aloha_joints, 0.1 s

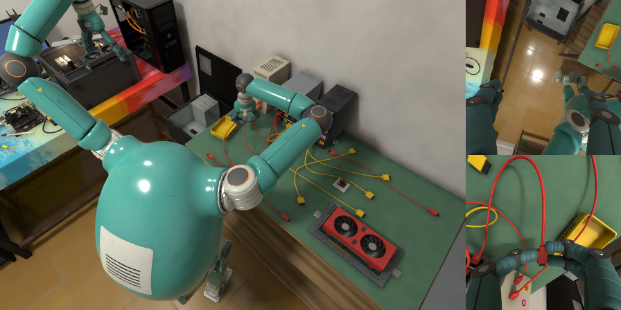R joints 118 57 -76 107 93 -84 -38, 506 -70 882, 12 7 -99, -43 90 1, 9, tips 0 -15 129, 12 10 129, -12 12 131. L joints 47 146 5 84 -35 115 -77, 329 389 1221, 0 0 -100, 0 -100 0, 126, tips 0 75 145, 12 -74 147, -12 -74 147. Torso joints 363. Base. Camera -271 -395 1722, 55 28 -79, 41 -91 -4
[0.826, 2.552, 0.079, 1.459, -0.619, 2.006, -1.341, 1.00, 0.000, 0.075, 0.145, 0.012, -0.074, 0.147, -0.012, -0.074, 0.147, 2.066, 0.986, -1.321, 1.870, 1.618, -1.466, -0.660, 0.07, 0.000, -0.015, 0.129, 0.012, 0.010, 0.129, -0.012, 0.012, 0.131, 0.363, 0.000, 0.000, 0.000]

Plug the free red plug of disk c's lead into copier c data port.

[0.826, 2.552, 0.079, 1.459, -0.619, 2.007, -1.341, 1.00, 0.000, 0.075, 0.145, 0.012, -0.074, 0.147, -0.012, -0.074, 0.147, 2.108, 0.915, -1.327, 1.691, 1.609, -1.518, -0.465, 0.00, 0.000, -0.007, 0.125, 0.012, 0.005, 0.127, -0.012, 0.005, 0.127, 0.363, 0.000, 0.000, 0.000]
